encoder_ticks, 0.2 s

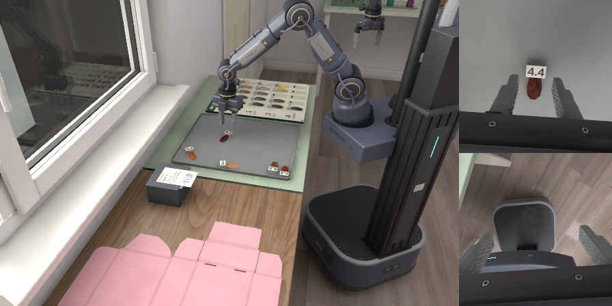R joints -25 11 5 106 -19 74 37, 361 -108 241, 0 0 -100, 0 -100 0, 110. L joints 64 21 -6 92 -7 49 -116, 208 628 61, -1 0 -100, -77 -64 0, 42. Torso joints 430. Base. Camera -992 1068 815, 77 -29 -58, -35 -94 0
1765,2177,2102,3256,1831,2886,2467,110,2779,2287,1981,3090,1971,2605,730,42,430,0,0,2048

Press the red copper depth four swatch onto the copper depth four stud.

1765,2177,2102,3256,1831,2886,2467,110,2778,2285,1980,3092,1971,2605,731,42,430,0,0,2048
